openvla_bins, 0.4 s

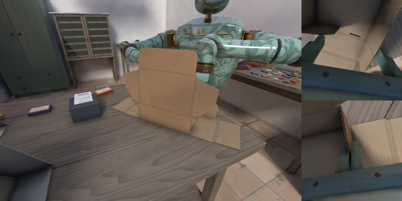R -26 24 643, -28 95 -10, -89 -22 41, 2. L 198 2 565, -5 93 37, 45 -31 84, 104. Base. Camera 365, -1 -88 -48

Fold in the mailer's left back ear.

128 128 128 128 128 128 0 125 143 130 130 127 127 240 128 128 128
